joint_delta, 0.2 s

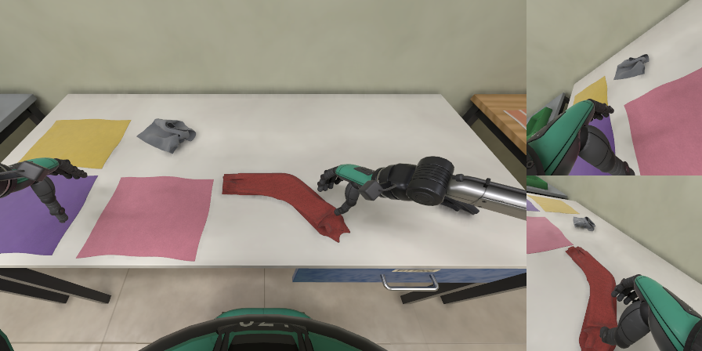R joints 48 77 -72 127 53 -34 43, 393 -168 892, -7 26 -96, 93 37 3, 56, tips 15 11 124, 21 83 125, 4 83 125, -13 83 122, -27 85 109. L joints -29 48 35 126 47 -69 18, 375 438 938, 0 -1 -100, -98 -18 0, 96, tips 15 12 123, 21 -106 124, 4 -106 125, -12 -107 122, -28 -105 102. Torso joints 310. Base. Head 0 49. Camera 104 0 1359, 61 0 -79, 0 -100 0

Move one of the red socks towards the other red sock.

R499491485503474472437501t500500500i500501500m500500499l500500500 Lt500500501i500500500m500500500r500500500
